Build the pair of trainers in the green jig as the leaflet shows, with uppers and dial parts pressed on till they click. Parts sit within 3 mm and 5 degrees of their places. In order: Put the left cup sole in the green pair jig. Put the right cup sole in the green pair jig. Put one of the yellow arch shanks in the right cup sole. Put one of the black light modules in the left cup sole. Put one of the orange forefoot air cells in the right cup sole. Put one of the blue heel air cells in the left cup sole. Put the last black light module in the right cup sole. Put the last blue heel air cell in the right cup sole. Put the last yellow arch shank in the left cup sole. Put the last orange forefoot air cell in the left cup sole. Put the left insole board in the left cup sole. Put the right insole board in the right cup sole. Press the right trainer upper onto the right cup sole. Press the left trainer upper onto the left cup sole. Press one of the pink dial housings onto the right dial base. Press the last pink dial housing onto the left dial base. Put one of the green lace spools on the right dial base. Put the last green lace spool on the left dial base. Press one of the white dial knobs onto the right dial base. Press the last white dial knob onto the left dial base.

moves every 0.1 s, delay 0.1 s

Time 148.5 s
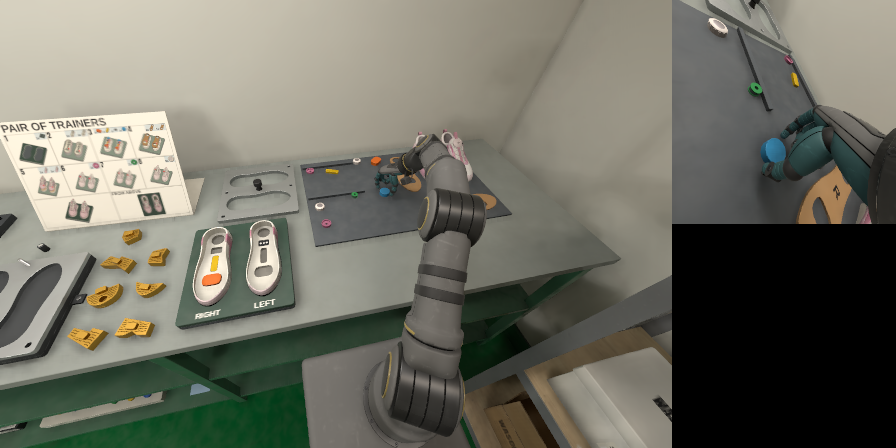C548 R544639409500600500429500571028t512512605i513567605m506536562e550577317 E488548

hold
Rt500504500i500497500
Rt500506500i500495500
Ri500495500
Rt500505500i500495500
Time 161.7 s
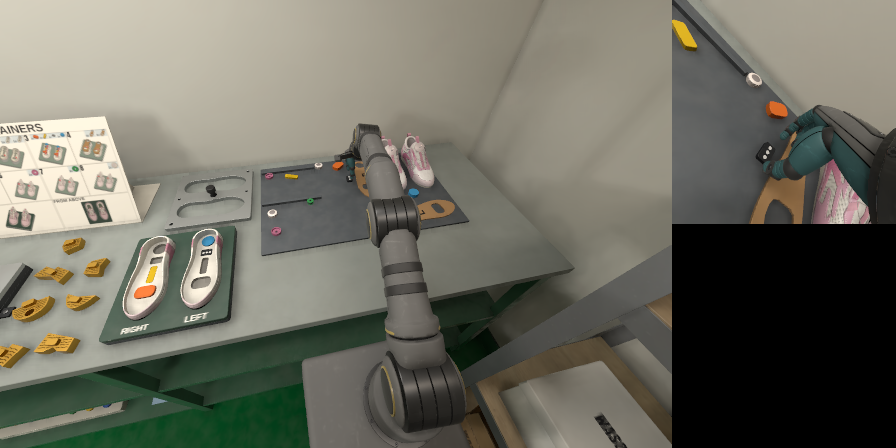C548 R516635427500600500481500598024t512514605i513565606m506537562e529586324 E488548

R499515500
R499515499
R499510499
hold
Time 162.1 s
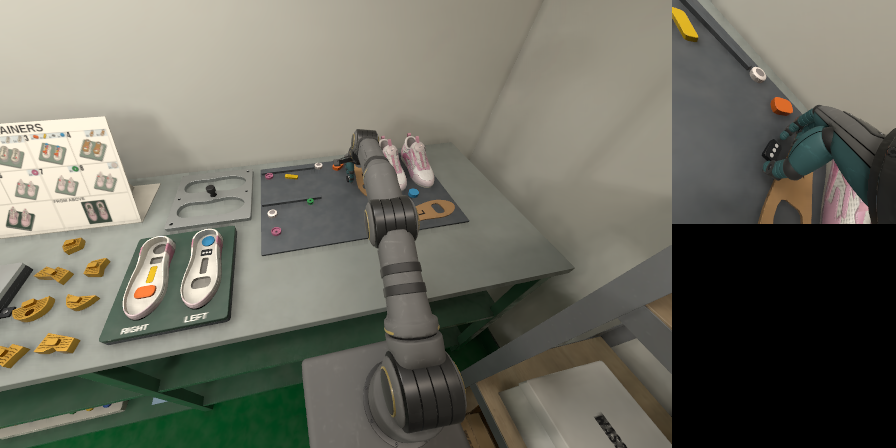C548 R515639427500600500482500598024t512514605i513565606m506537562e529587324 E488548

hold
R501500500t500503500i500496500
Rt500505500i500494500
Rt500505500i500494500
Rt500505500i500493500
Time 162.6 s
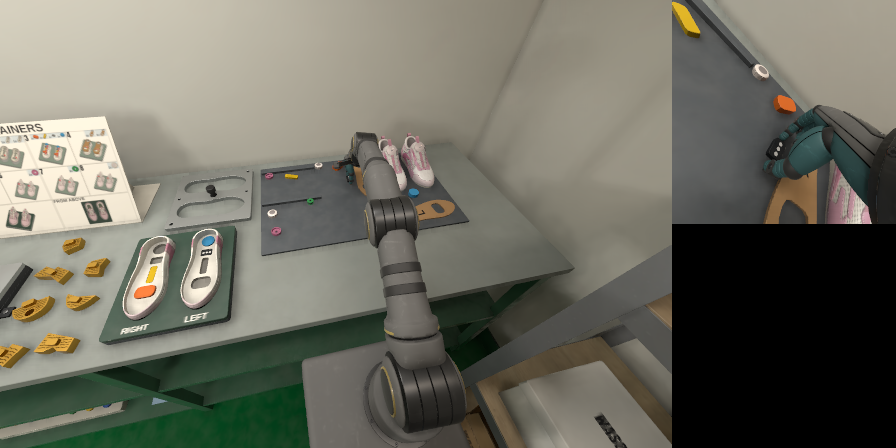C548 R515640427500600500482500598021t513516605i513562606m506537562e528587324 E488548

Rt500504500i500493500
Rt500504500i500493500
Rt500502500i500496499
Rt500506498i501492497m500500498
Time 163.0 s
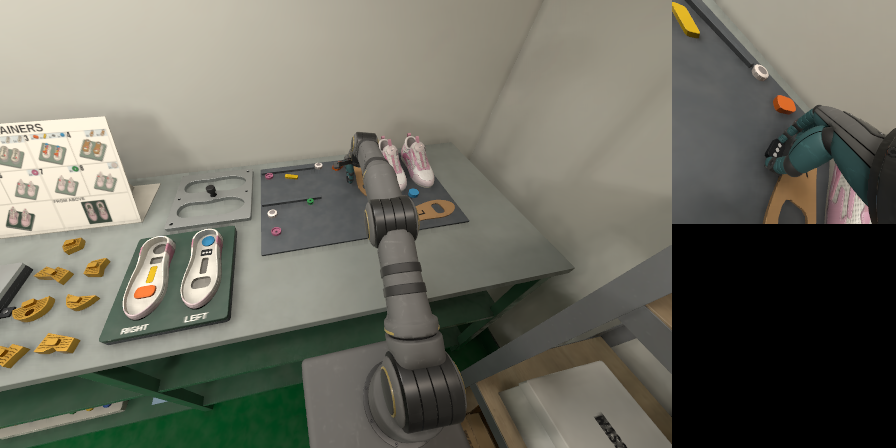C548 R515640427500600500482500598015t513520605i512557606m506537562e529587324 E488548

Rt501507498m500500497
Rt501510498i502491498
Rm500500497
Rt500509499i501492499
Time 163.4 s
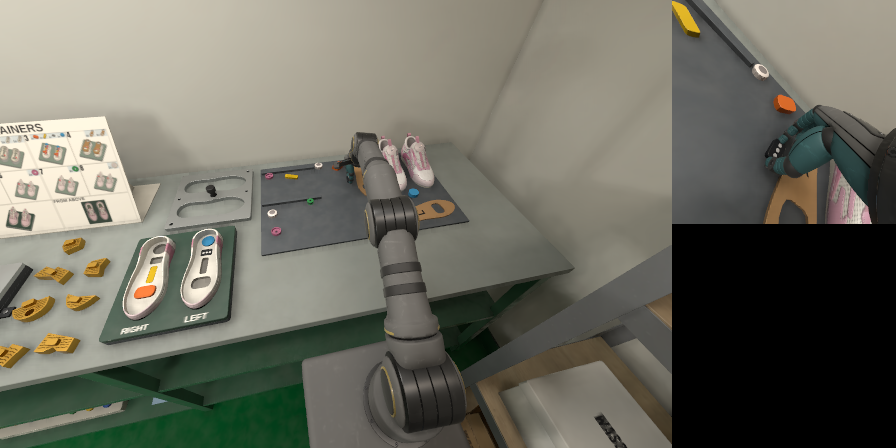C548 R515641427500600500482500598014t513520604i513556605m506537560e529587324 E488548

Rm500500497
hold
R500498500
R500491500t501509498m500500498
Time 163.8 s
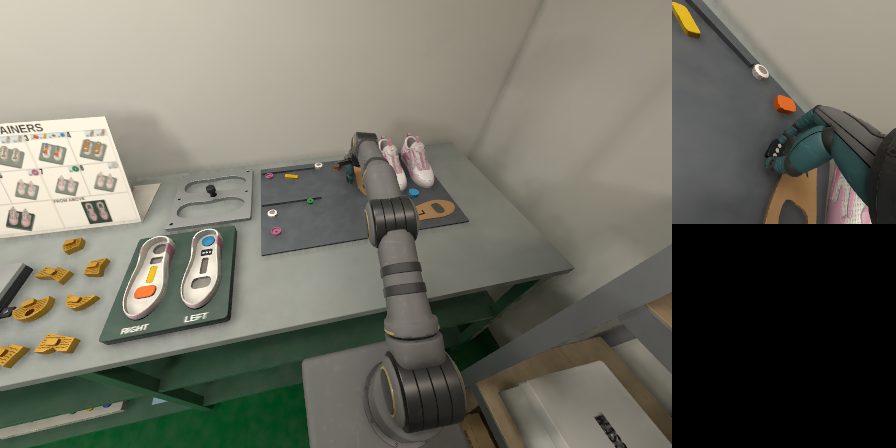C548 R515640427500600500482500598014t512520605i513556606m506537556e528587324 E488548

R499481498
R490473486
R481473473500499500500
R479490469
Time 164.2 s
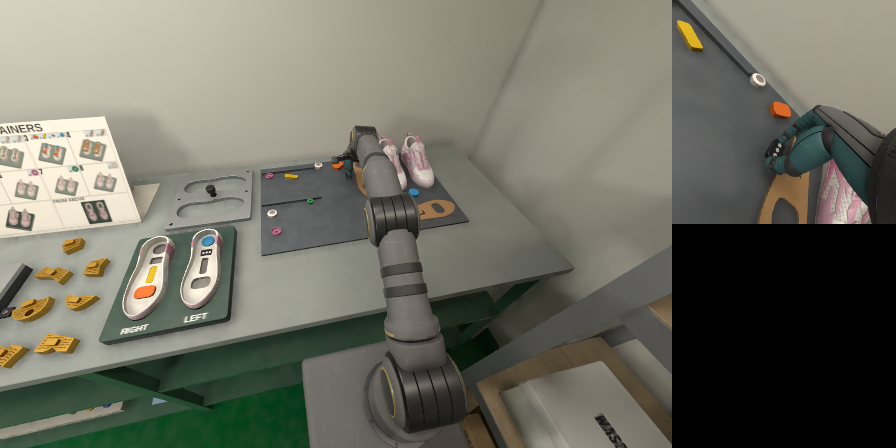C548 R512633423500600500482500598014t512520605i513556606m506537555e527580320 E488548

R483509474500499500500
R490515485
hold
hold
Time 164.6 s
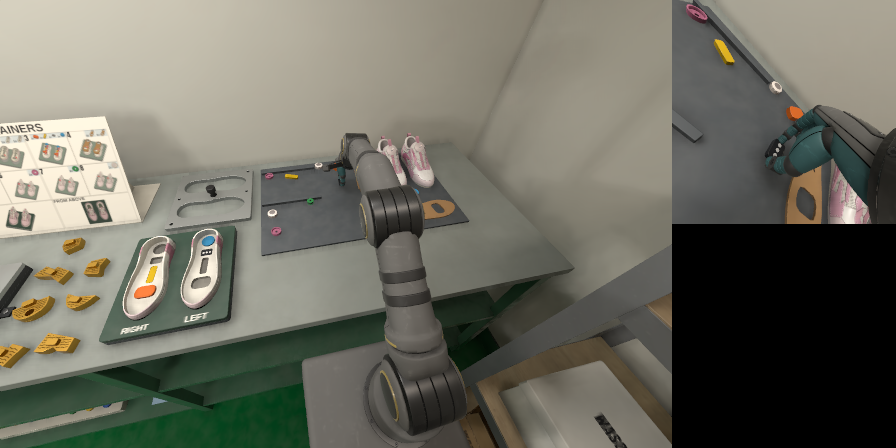C548 R507636416500600500481500598014t512520605i513556606m506537555e525573315 E488548

hold
R501504499500499500500
R501508499
R501510499500499499500
R500509500
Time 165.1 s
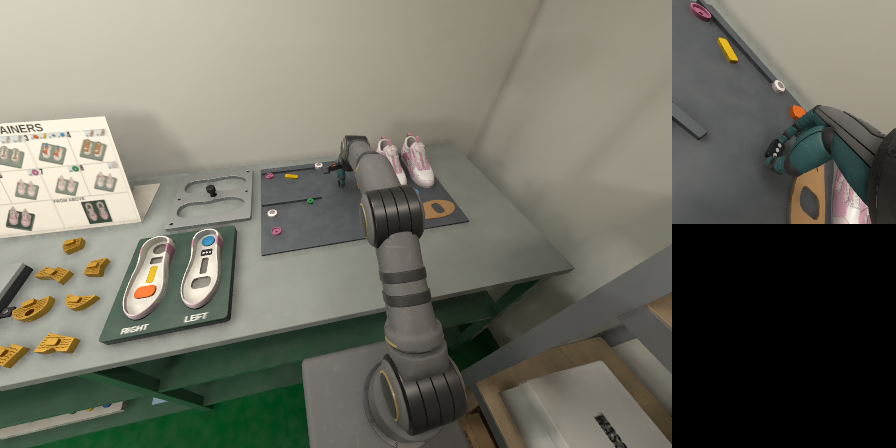C548 R508637416500600500481500598014t512520605i513556606m506537555e525573315 E488548

R500508500
R501506500
R501504500
Rt501506499i501493499
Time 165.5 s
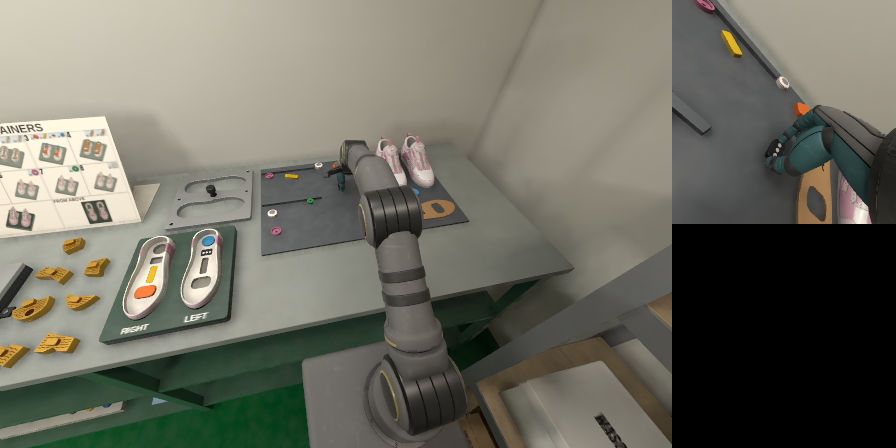C548 R508640416501600500480500598014t512520605i513556606m506537555e525574315 E488548

Rt500502500i500498500
Rt500499500i500501500
Rt500499500i500501500
Rt500498500i500502500
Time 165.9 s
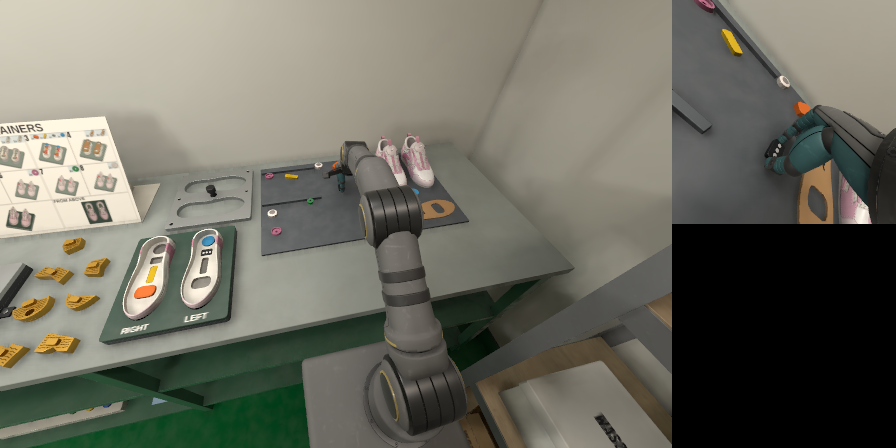C548 R508640416501600500480500598016t512518605i512557606m506537555e525574315 E488548

Rt500498500i500503500
Rt500496499i500507499m500500501
Ri500507499m500500504
Rt500500499m500500505
Rt500502500m500500505
